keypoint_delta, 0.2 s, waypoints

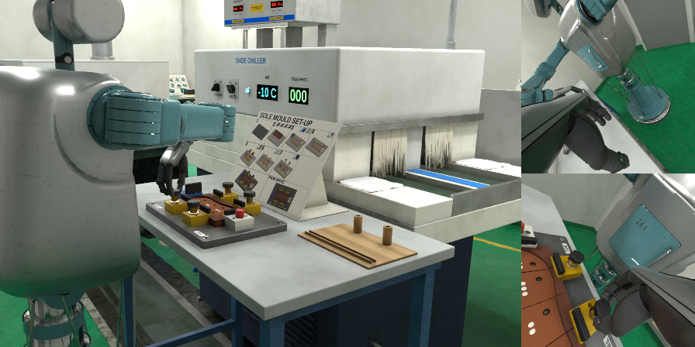R -238 356 1331, -1 100 0, -49 -1 -87, 27, tips 15 24 124, 24 67 125, 6 66 125. L -498 290 1590, 0 100 0, -40 0 92, 64, tips 15 -7 124, 21 -87 126, 4 -86 125. Base. Camera 442, 0 23 97, 100 -1 0

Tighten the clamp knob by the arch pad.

R500500500502500492501500511t501508498i499497500m500495498 L500500500498499504502499496t500500500i500500500m500500500 B500500500
